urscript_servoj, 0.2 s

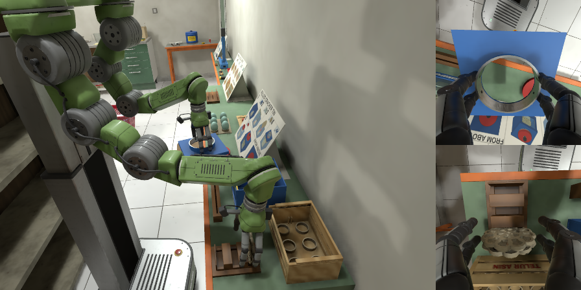R joints 11 11 32 50 43 -129 -63, 513 -294 68, -16 -2 -99, -13 99 0, 105, tips 18 -61 147, 18 60 147, -18 60 147, -18 -60 147. L joints -11 -43 59 96 120 148 63, 342 146 157, 0 0 -100, -38 92 0, 96, tips 18 55 147, 18 -57 148, -18 -57 148, -18 55 148. Torso joints 811. Base. Camera 504 -793 699, -9 86 -51, 100 6 -6
servoj([0.1895, 0.1923, 0.5631, 0.8789, 0.7517, -2.2442, -1.0953]) # right
rq_move(43) # right
set_thumb([0.018, -0.061, 0.147]) # right
set_index([0.018, 0.060, 0.147]) # right
set_middle([-0.018, 0.060, 0.147]) # right
set_ring([-0.018, -0.060, 0.147]) # right
servoj([-0.1928, -0.7431, 1.0373, 1.6780, 2.0928, 2.5858, 1.1039]) # left
rq_move(61) # left
set_thumb([0.018, 0.055, 0.147]) # left
set_index([0.018, -0.057, 0.148]) # left
set_middle([-0.018, -0.057, 0.148]) # left
set_ring([-0.018, 0.055, 0.148]) # left
set_torso([0.811])
set_base([0.000, 0.000, 0.0000])

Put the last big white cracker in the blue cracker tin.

servoj([0.1894, 0.1903, 0.5640, 0.8812, 0.7517, -2.2442, -1.0954]) # right
rq_move(57) # right
set_thumb([0.018, -0.055, 0.146]) # right
set_index([0.018, 0.057, 0.147]) # right
set_middle([-0.018, 0.056, 0.146]) # right
set_ring([-0.018, -0.057, 0.146]) # right
servoj([-0.1930, -0.7440, 1.0391, 1.6779, 2.0916, 2.5871, 1.1030]) # left
rq_move(91) # left
set_thumb([0.017, 0.019, 0.144]) # left
set_index([0.020, -0.009, 0.141]) # left
set_middle([-0.016, -0.008, 0.141]) # left
set_ring([-0.016, 0.011, 0.142]) # left
set_base([0.000, 0.000, -0.0001])
